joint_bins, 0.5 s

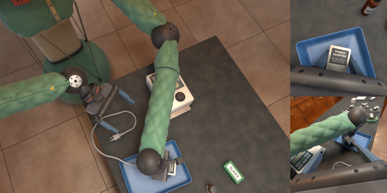R joints 108 33 -108 120 43 -54 -103, 783 42 215, 72 37 -59, 49 -87 6, 110. L joints 76 17 -76 65 -130 95 94, 1020 91 22, 26 30 -92, 76 -66 0, 58. Torso joints 580. Camera 997 -13 992, -28 19 -94, 56 83 0

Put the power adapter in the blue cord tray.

128 128 128 128 128 128 128 255 128 128 128 128 128 128 128 111 128
